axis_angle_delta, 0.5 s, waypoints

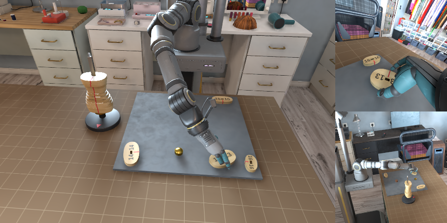R 650 126 24, -17 47 -87, 94 34 0, 42, tips 13 2 104, 13 76 105, 5 36 63. Base. Camera 1107 -19 549, -79 -4 -62, -7 100 1

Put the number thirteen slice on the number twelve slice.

position: -0.1 0.0 0.0; gripper: 1.9; thumb: 0.1 1.6 0.0; index: 0.1 -1.7 0.0; middle: 0.0 0.0 -0.3
base: 0.0 0.0 0.0
